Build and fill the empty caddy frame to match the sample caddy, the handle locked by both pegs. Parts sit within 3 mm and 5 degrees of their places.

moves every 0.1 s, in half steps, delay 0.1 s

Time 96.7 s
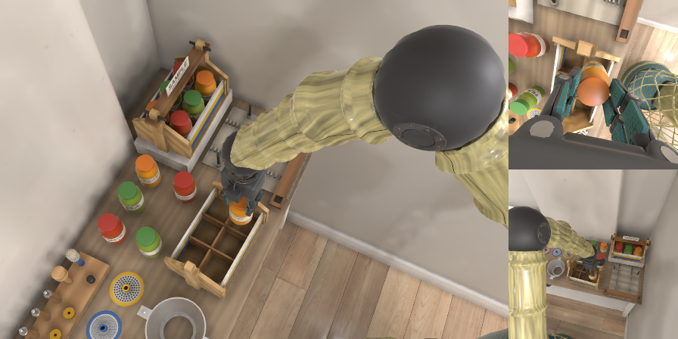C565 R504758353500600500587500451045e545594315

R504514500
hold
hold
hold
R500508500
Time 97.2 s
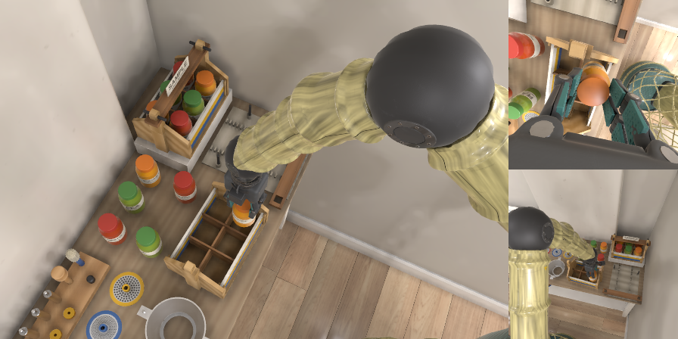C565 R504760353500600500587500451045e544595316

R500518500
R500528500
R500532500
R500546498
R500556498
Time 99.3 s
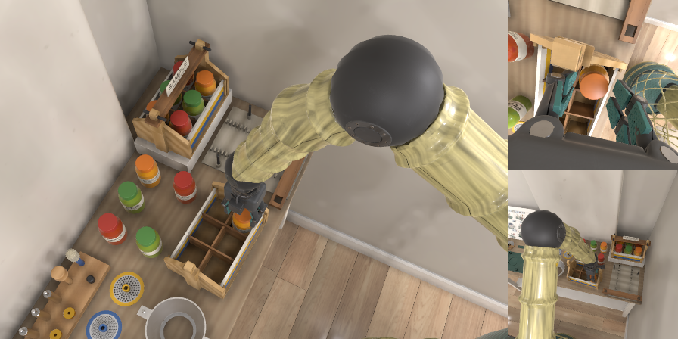C565 R504772353500600500587500451058e539604321

R447422532
R428446546
R413476553
R409502554
R411526554
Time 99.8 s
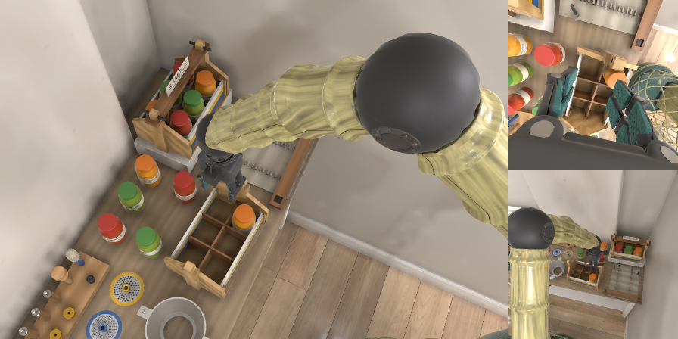C565 R486755364500600500587500451058e539602318

R415544551
R426562544
R441572534
R464564522
R485550510
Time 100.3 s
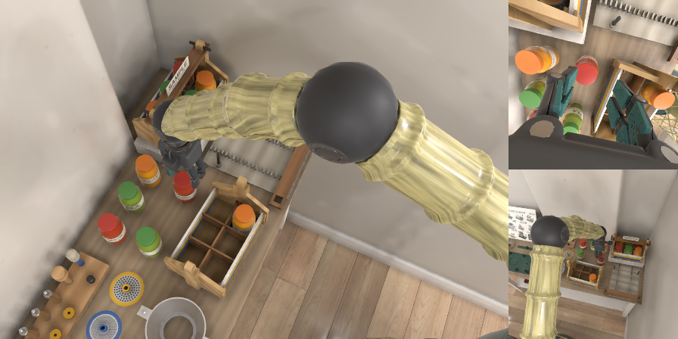C565 R466769376501600500587499451058e528623325

R496532502
R500520500
hold
hold
hold
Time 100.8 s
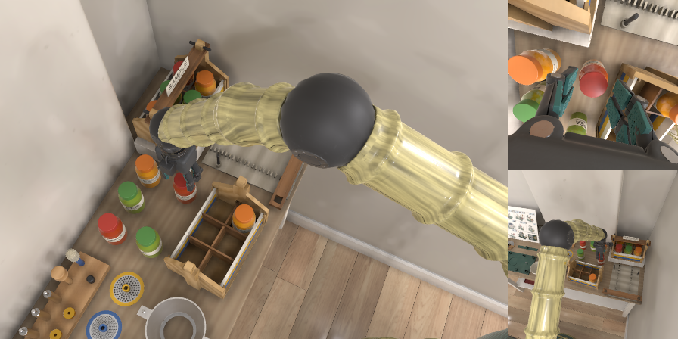C565 R465776377500600500587500451058e526627326

hold
R500518500
R500532500
R502532500
R500518500
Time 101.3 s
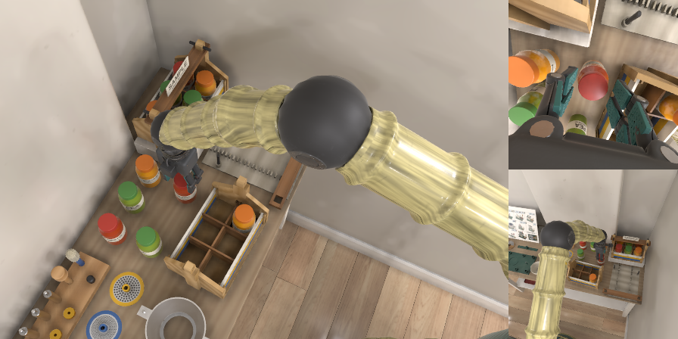C565 R465780377500600500587500451058e525630327

R500508500
hold
hold
hold
R500498498500500500460
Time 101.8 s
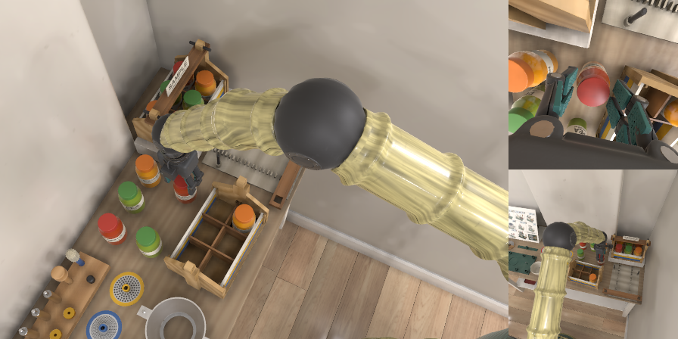C565 R465782377500600500587500451058e525631328

R500498498500500500460
R500498500500500500460
R500500500500500500460
R500500500500500500490
R500500500500500500490
R502482500500500500490
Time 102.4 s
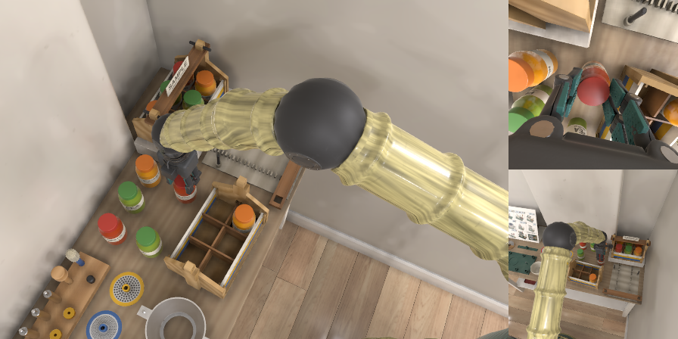C565 R465782377500600500587500451045e525631328

R504452498
R511422493
R526406481
R543408469
R562426459
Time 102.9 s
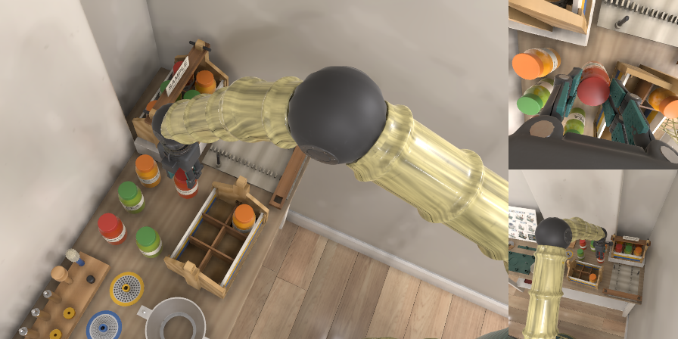C565 R469765374500600500587500451045e532614322

R573452452
R579474448
R568496455
R543514469
R520524484
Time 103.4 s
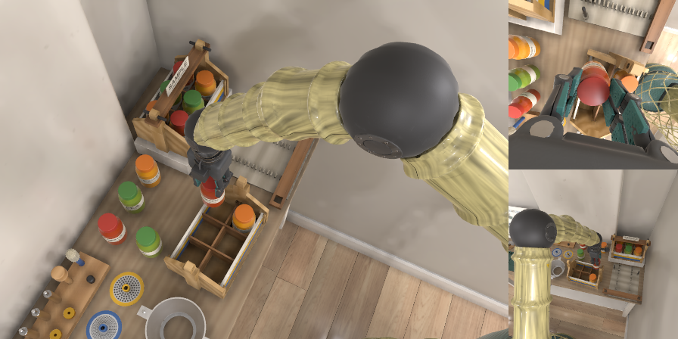C565 R486756363499600501587501451045e539601317

R508520495
R502510500
hold
R500498498
hold
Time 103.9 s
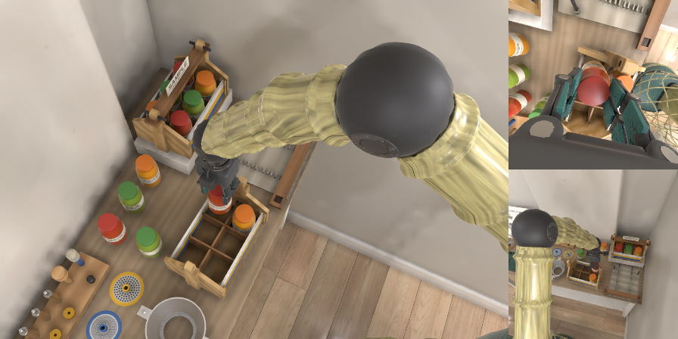C565 R489761362500600500587500451045e538603317

hold
R500506500
R500516500
R500526500
R500534500
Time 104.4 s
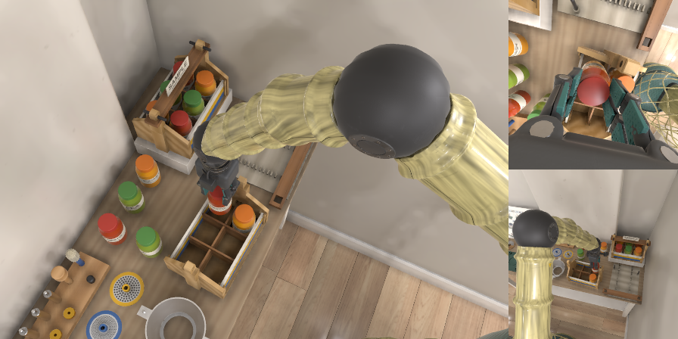C565 R489763362500600500587500451045e537604318

R502548498
R502556498
R500550500
R500534500
R500520498e495514515
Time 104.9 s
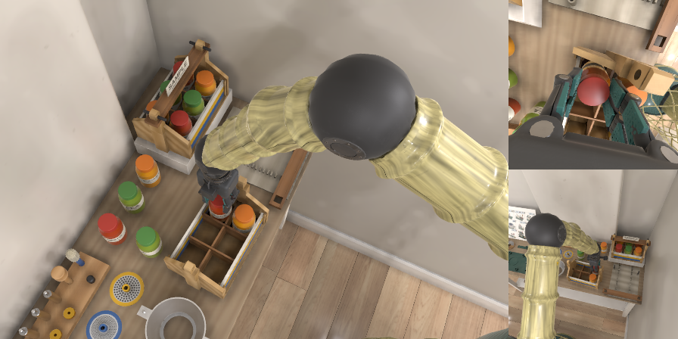C565 R489776362501600500587499451045e532613322

R502510498
R502504500
hold
hold
R500502498500500500513
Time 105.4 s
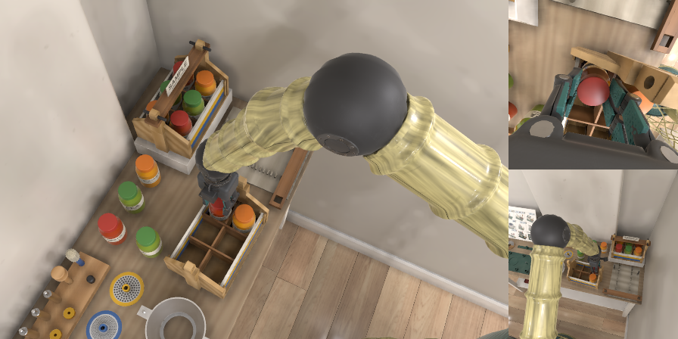C565 R489779362500600500587500451045e532615324

hold
R500502500
hold
R498484498
R491456495
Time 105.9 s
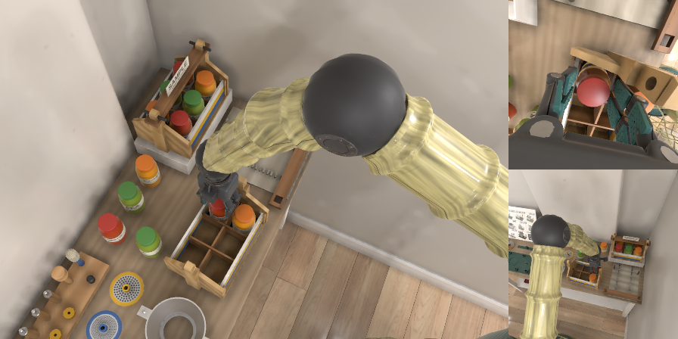C565 R489779361500600500587500451058e532615324

R470444483
R436458468
R413478457
R402492452
R415496457e474528462
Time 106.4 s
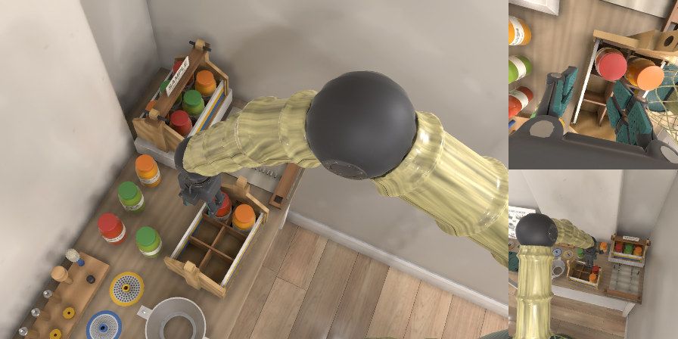C565 R477770355500600500587500451058e530612314

R436498466e487520489
R451500475e492516501
R456502478e490518499
R453502477e490518503
R455504477e490520505
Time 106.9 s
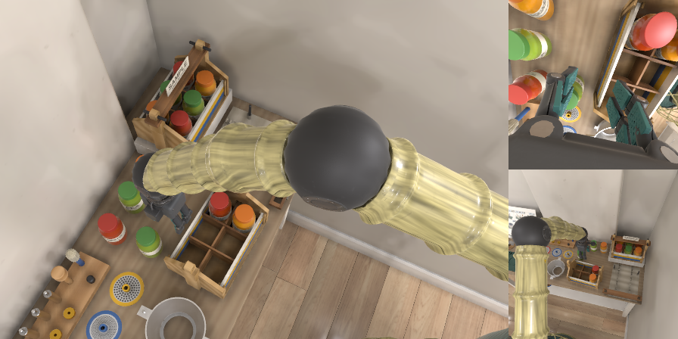C565 R458769346501600500587499451058e525620309

R458506478e488522503
R460508480e491522507
R462512482e491524509
R468520483
R479520488
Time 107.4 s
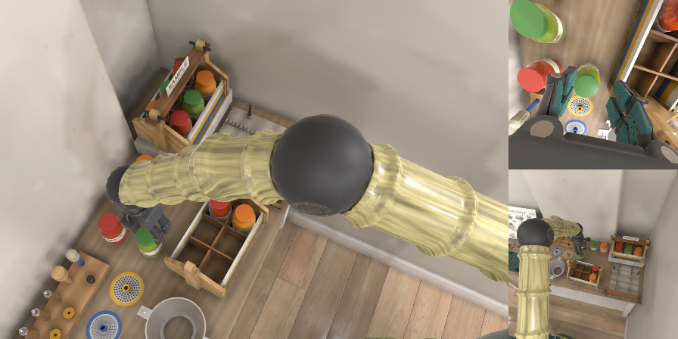C565 R447772341501600500587499451058e522625310

R491518495
R500512500
hold
R500498500
hold
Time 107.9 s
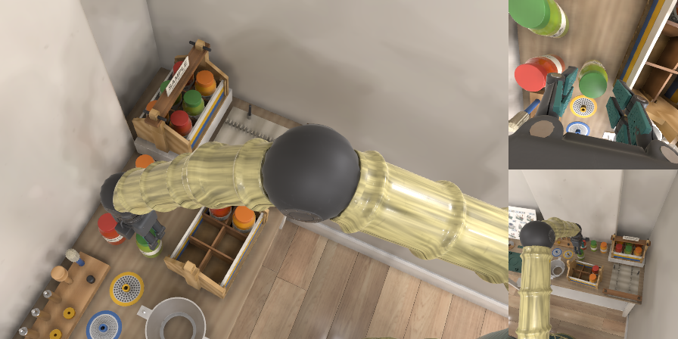C565 R445776339500600500587500451058e521629310

hold
R500516500
R500532500
R500532498500498500500
R500520500
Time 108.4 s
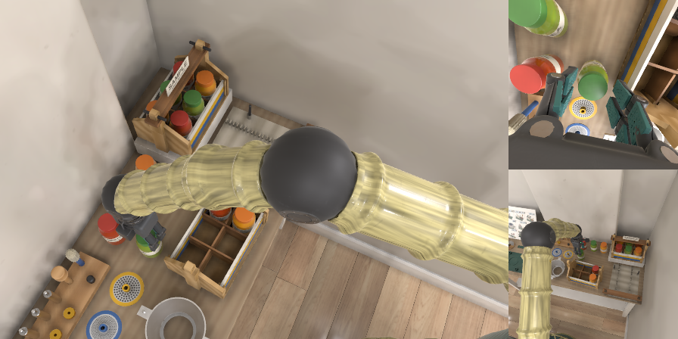C565 R445780339500600500587499451058e519633310

R500506500
hold
hold
hold
R500500500500500500460
R500500500500500500460
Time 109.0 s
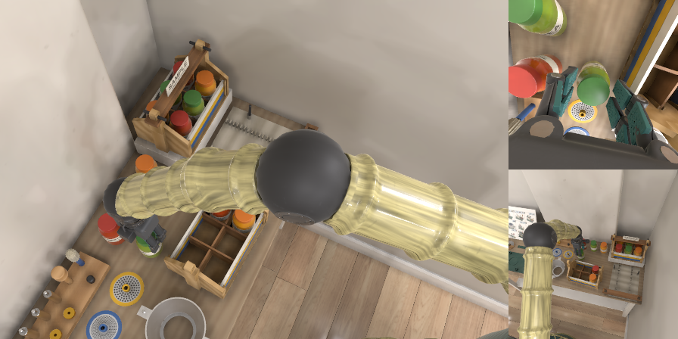C565 R444781339500600500588500452058e519634310

R500500500500500500460
R502500500500500500490
R502482500500500500490
R504452500500500500490
R512422499
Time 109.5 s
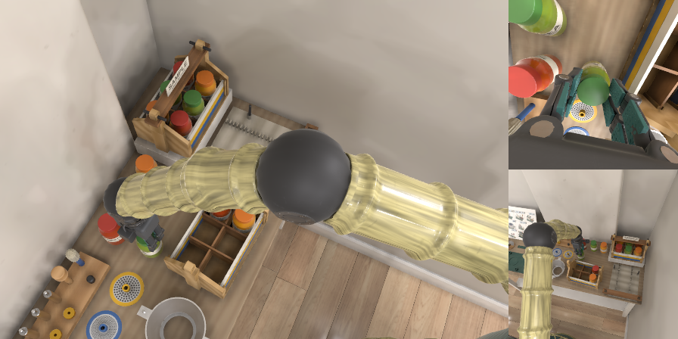C565 R445779339500600500588500452045e520630310

R532406497
R552408497
R572422498
R588442497
R598460496
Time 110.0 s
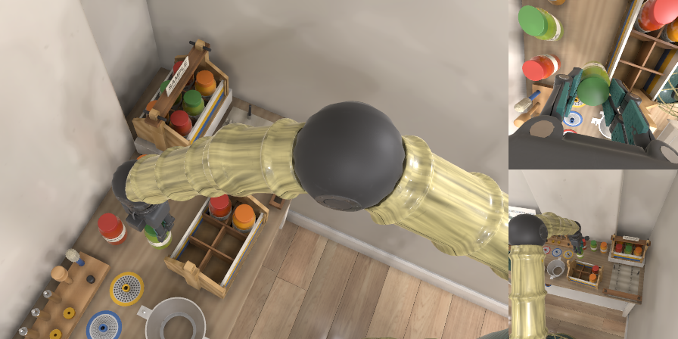C565 R458758339499600500588501452045e532607307

R602476495e547438511
R606490495
R604502497
R600512498
R582520495
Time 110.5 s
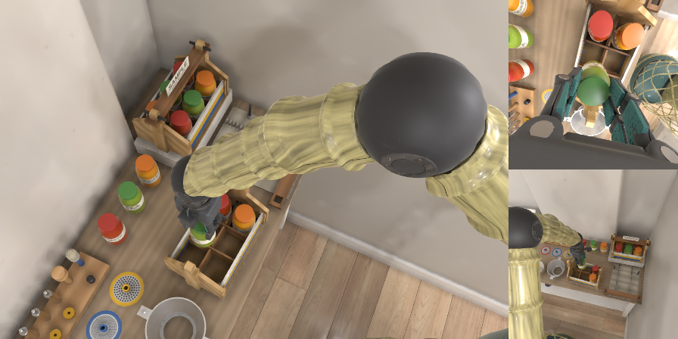C565 R483754338499600500588501452045e542595309

R554524496500502498500
R526524499
R508518499
R502510500
hold
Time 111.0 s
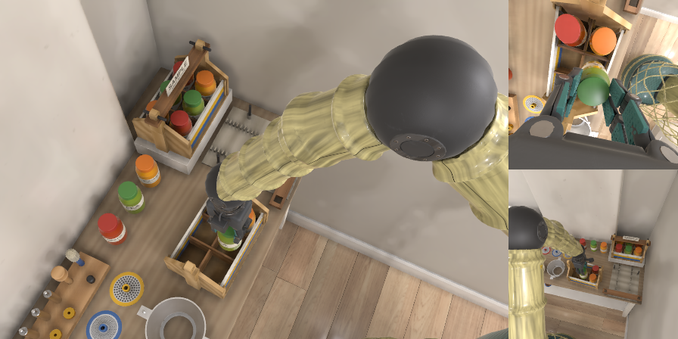C565 R496760338500600500587500451045e543595313

hold
hold
hold
R500506498
R500518498
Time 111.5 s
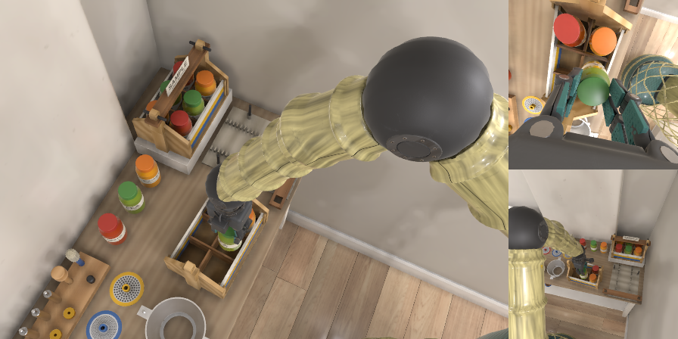C565 R496761338500600500587500451045e543595313

R500528498
R500534500
R500544500
R502554498
R500550498
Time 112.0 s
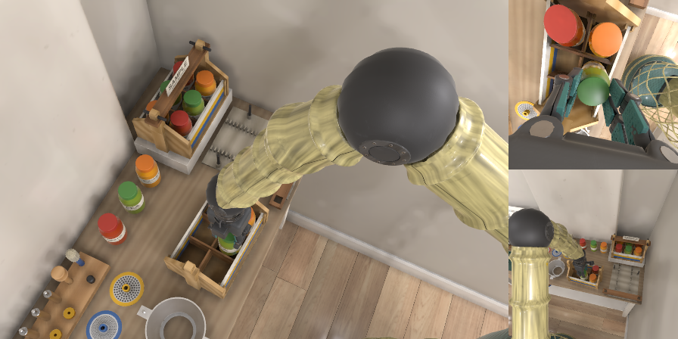C565 R496773337500600500587500451045e537604316

R500536500
R500522500
R502512500
hold
hold
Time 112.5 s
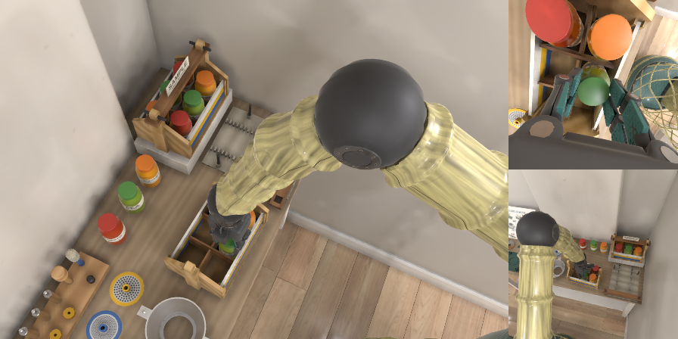C565 R496779338500600500587500451045e534609317

R500500498
hold
R500502498500500500513
hold
hold
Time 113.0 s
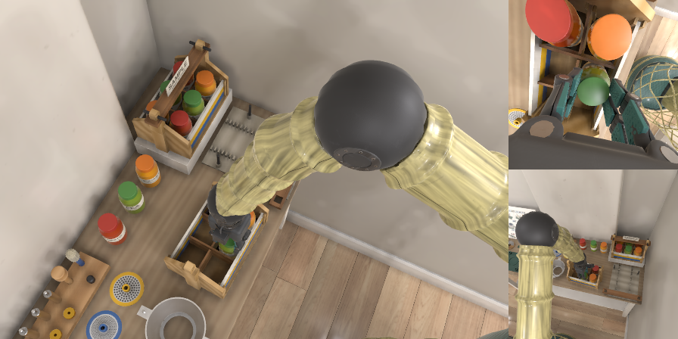C565 R496779337500600500587500451057e533609317

hold
R500494502
R492470505
R481450510
R452454523e512484501
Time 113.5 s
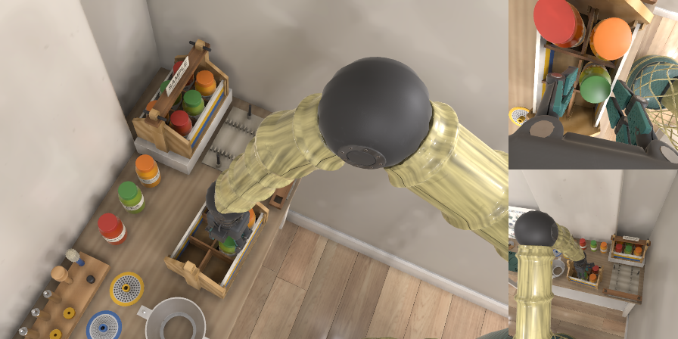C565 R494774339500600500587500451058e536605316

R424472538
R408488546
R406494546
R406494546
R408494544
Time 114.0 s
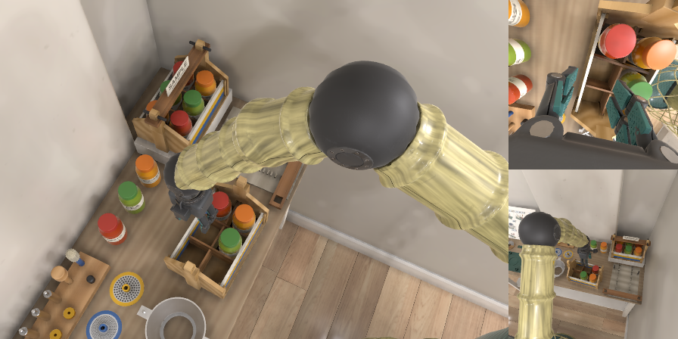C565 R470769350501600500587499451058e531613318

R408498546
R406502548
R406504546
R406506544
R410510544e477578529
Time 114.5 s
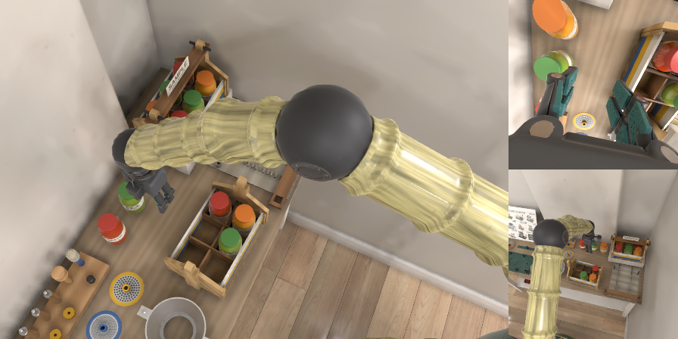C565 R444770362501600499587499451058e523631323

R420516541
R441520530
R464522518
R485518506
R496514500
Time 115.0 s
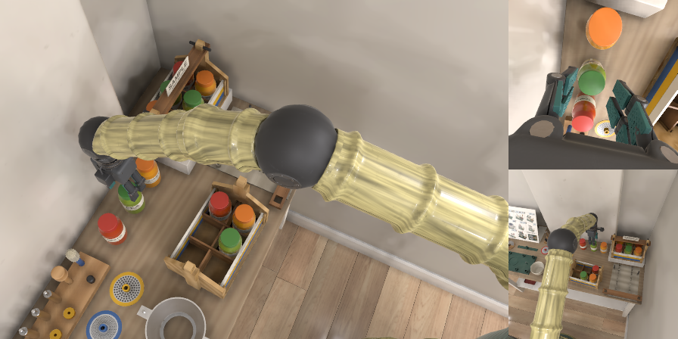C565 R430775369501600500587499451058e519647328

R500506500
hold
hold
hold
R500516498
R500532500
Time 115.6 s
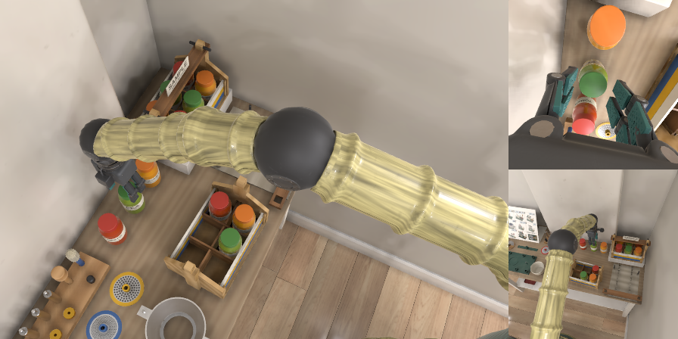C565 R430776369500600500587500451058e519648328

R500532500
R500518500
R500506498
hold
R500500500
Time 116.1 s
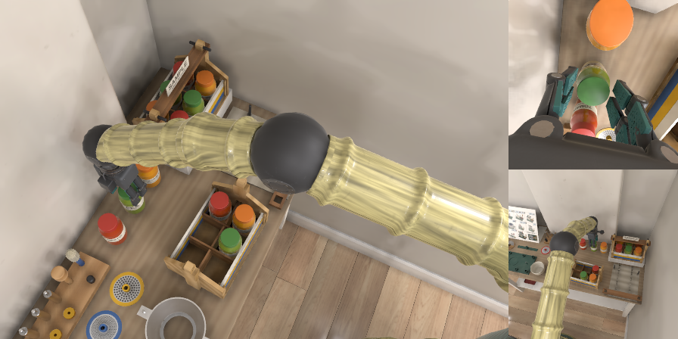C565 R430782369500600500587500451058e518652328

hold
hold
hold
R502500500500500500460
R500500500500500500460
R500500500500500500460
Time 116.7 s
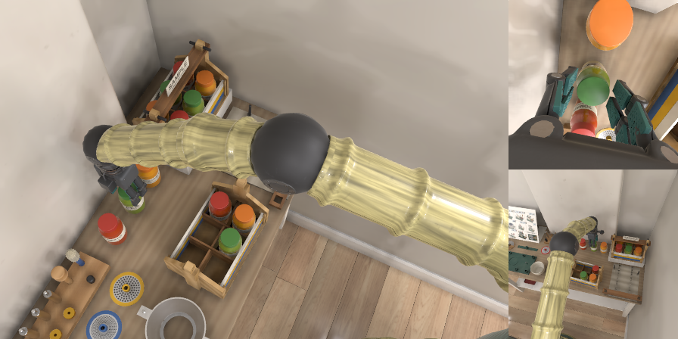C565 R430782369500600500587500451058e518652328

R500498498500500500460
R500498498500500500490
R500498498500500500490
R506486497500500500490
R517460492
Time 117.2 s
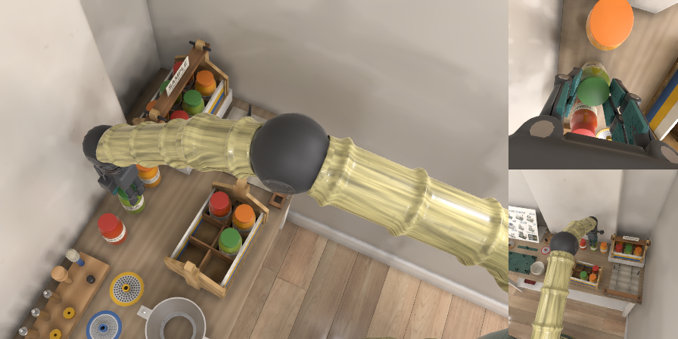C565 R431781369500600500587500451045e518651328

R536440482
R559434470
R574442462
R580448461
R582454461
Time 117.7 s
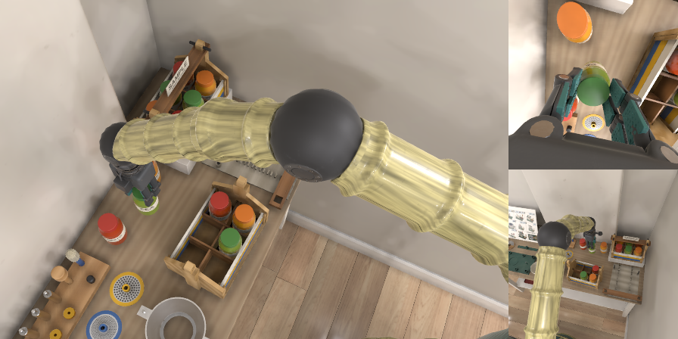C565 R447767362499600500587501451045e525626322

R584456461
R586460459
R588464457
R586474459e541436488
R582484461e537446492
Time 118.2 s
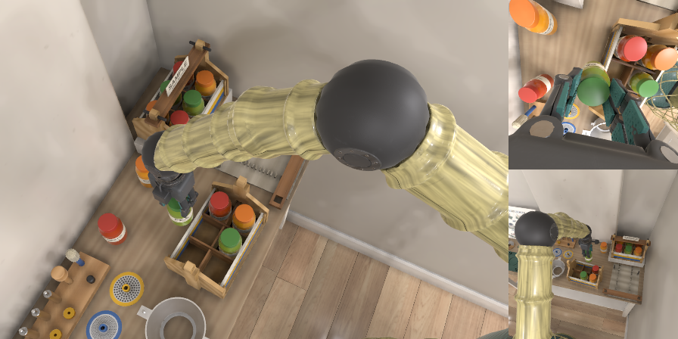C565 R470757351499600500587501451045e536605316

R567498469e523466494
R542512480e508490497
R519520490e496506502
R504518498e492510503
R500510500e494508503
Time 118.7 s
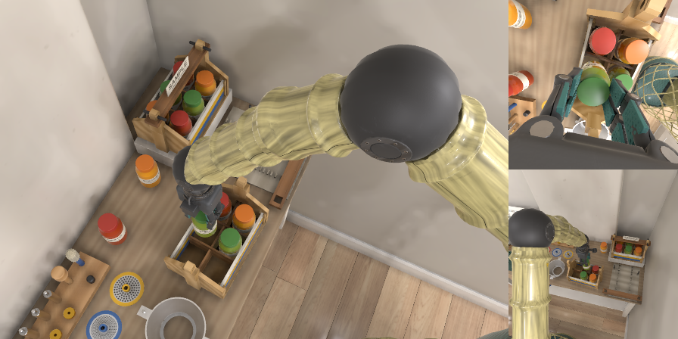C565 R480760346500600500587500451045e539601315

Re498504502
hold
hold
hold
R502508498
R502518498
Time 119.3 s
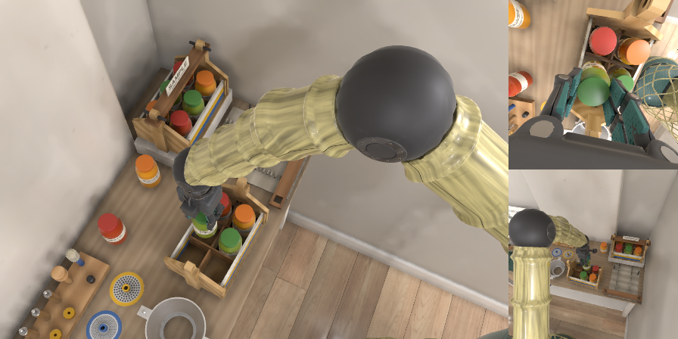C565 R480761346500600500587500451045e538602316

R500526498
R498532500
R500546500
R502556500
R502548500
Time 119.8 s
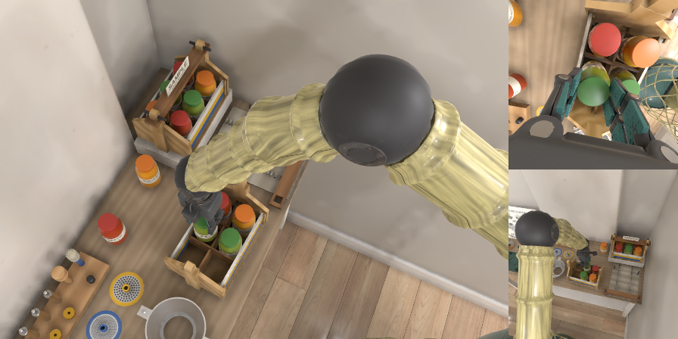C565 R480770346500600500587500451045e534608318

R500534498
R500520498
R502512498
hold
R500500500
